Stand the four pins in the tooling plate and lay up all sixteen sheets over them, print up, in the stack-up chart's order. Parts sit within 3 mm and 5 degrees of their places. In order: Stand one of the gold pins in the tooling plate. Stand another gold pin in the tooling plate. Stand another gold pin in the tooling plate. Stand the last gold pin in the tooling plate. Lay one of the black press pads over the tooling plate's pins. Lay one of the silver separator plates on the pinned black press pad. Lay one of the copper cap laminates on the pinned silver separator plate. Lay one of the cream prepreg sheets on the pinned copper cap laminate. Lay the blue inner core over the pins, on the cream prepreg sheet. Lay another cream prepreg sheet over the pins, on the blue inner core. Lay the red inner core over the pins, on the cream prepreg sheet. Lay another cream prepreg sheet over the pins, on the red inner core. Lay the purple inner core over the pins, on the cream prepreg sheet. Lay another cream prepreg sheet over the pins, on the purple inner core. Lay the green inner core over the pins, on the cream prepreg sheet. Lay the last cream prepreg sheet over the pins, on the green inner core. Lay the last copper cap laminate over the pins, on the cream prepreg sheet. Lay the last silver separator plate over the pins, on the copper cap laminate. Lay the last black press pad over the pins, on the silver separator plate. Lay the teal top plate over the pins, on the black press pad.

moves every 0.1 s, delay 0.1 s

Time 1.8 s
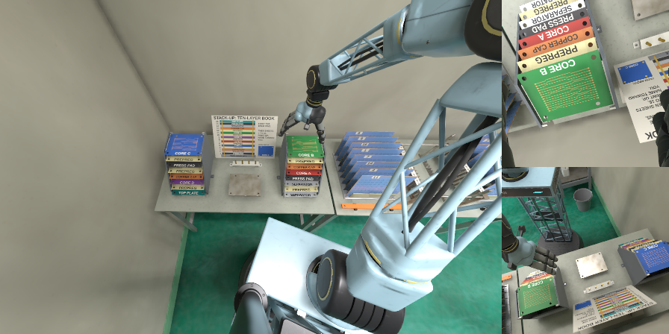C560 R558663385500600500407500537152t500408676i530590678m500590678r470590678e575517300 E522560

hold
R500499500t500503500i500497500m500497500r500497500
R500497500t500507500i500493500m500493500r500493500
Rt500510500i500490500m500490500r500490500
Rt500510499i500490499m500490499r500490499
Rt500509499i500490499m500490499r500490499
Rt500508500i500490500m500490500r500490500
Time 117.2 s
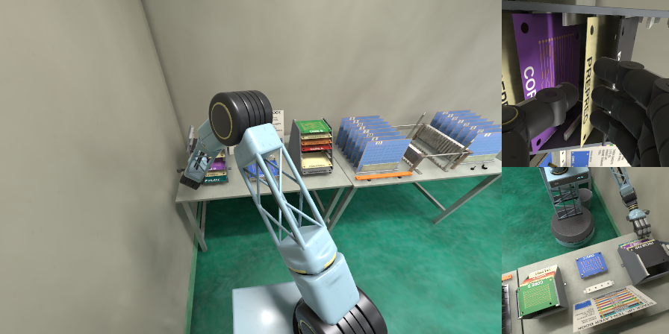C544 R427676447489543589495410543012t500481676i530516678m500516678r470517678e494554345 E494543

hold
hold
hold
R500502505
R499505512
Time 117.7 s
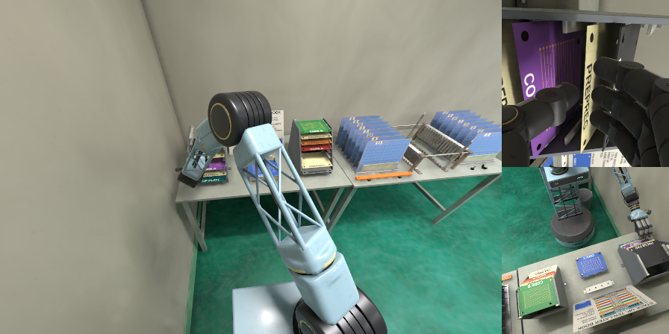C544 R426676448489545589495411544012t500481676i530516678m500516678r470517678e494555346 E494543

R499508517501499501500
R498509517
R499506515
R499504511t500501500i500497500m500498500r500499500
R500502507t500505500i500494500m500495500r500496500
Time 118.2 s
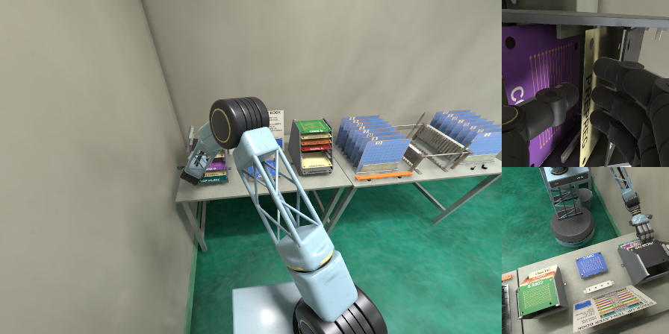C544 R425680455488544589495410544012t500481676i530516678m500516678r470517678e493559349 E494543

R501501503m500495500
R501501501t500505500i500494499m500495500r500496500
Rt500505500i500495499m500495500r500496500
Rt500500501i500499499m500495500r500496500
R500500500t500499500m500500499r500495500
Rt500502499i500498499m500498499r500500499
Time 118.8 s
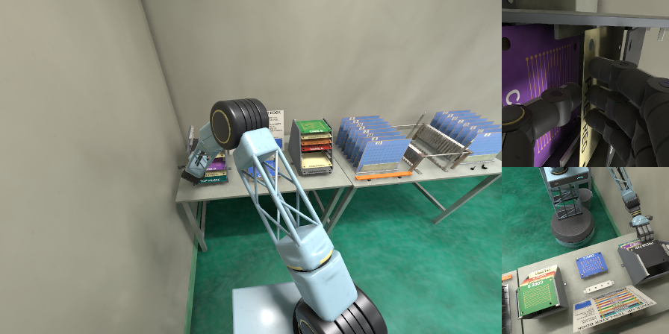C544 R425680456488544589495410543002t500485677i530511678m500510679r470511678e493561350 E494543

Rt500514494i500493498m500493497r500495498
R500500498t500524488i500487495m500487495r500490495
R501497491503500500500t500530483i500483493m500482492r500485493
R503493482506500501500r500485493
R504487471510500501500
R504481464514500502500r500487494
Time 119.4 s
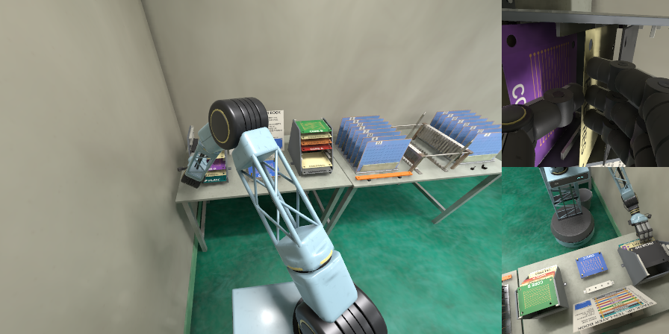C544 R426678452488538592496408538000t500489675i530508678m500509678r470509677e493560349 E494543

R504476458516500502500
R505474455516500502500
R505475451513500501500
R506480448509501501500t500524486i500484492r500486493
R507486452506501501500
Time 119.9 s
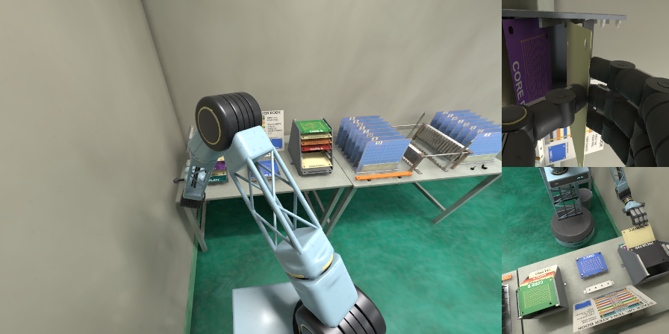C544 R429665426486514598499401514000t500491673i530509678m500509678r470509677e487552338 E494543

R511493459504501500500
R522499473e502495496
R532504486502501500500
R545508497
R552510501502500500500
